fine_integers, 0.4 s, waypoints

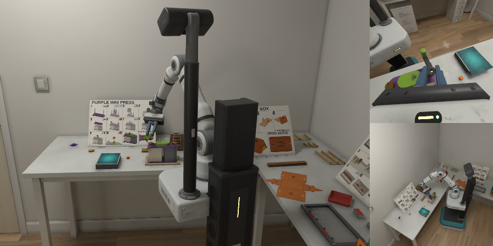R 451 166 160, -64 44 -63, 56 83 1, 20. Base. Camera -1053 567 711, 88 -36 -30, -37 -93 1
45136,16633,15967,-6583,-21764,-3321,1950,0,0,0

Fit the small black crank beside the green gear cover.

40943,13137,17567,-2381,-22591,-1152,46,-73,-2,-9
